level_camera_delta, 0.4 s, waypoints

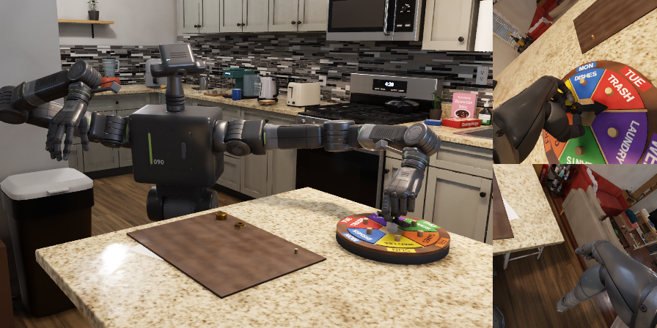R -464 291 1329, 0 100 0, -20 0 -98, 96, tips 15 -12 123, 21 106 124, 4 106 125, -13 107 122, -28 104 102. L 374 428 1178, 0 100 0, 63 1 77, 15, tips 16 -26 107, 17 -66 108, 6 -44 63, -10 -43 56, -22 -42 51. Base. Camera 484, 0 23 97, 100 -1 0

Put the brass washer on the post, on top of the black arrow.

R500500500 L500500500500500500509t500506500i499493499m500501510r500502508l500502507 B500500500
